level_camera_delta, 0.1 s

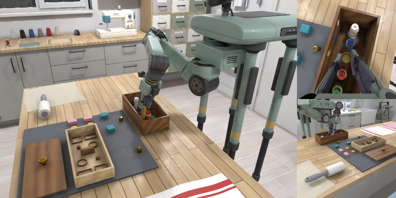R -21 509 959, -24 92 31, 78 0 62, 24. Base. Camera 585, 0 45 89, 100 0 0

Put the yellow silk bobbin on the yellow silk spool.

R500500500500500500507 B500500500
